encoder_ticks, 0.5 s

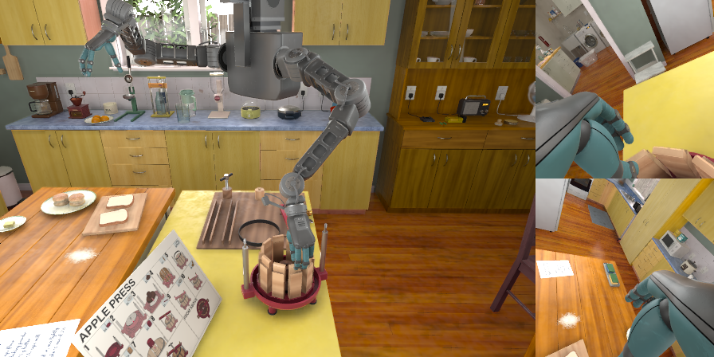R joints 92 43 -63 97 -115 94 -133, 602 -198 1525, 0 0 -100, 100 0 0, 96, tips 15 -12 123, 21 106 124, 4 106 125, -13 107 122. L joints 58 72 -96 80 37 -49 102, 500 606 1052, 2 -1 -100, -51 -86 0, 23, tips 15 -28 124, 23 -65 125, 6 -65 125, -10 -40 66. Torso joints 738. Base. Camera 1124 1054 1692, -67 -60 -44, -67 74 0
3091,2538,1332,3147,743,3117,530,96,15,-12,123,21,106,124,4,106,125,-13,107,122,2712,2864,957,2962,2470,1491,3208,23,15,-28,124,23,-65,125,6,-65,125,-10,-40,66,738,0,0,2048

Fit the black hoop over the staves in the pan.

3091,2538,1332,3147,743,3117,530,96,15,-12,123,21,106,124,4,106,125,-13,107,122,2732,2898,975,3008,2488,1459,3177,23,14,-27,124,23,-65,125,6,-65,125,-10,-40,66,738,0,0,2048
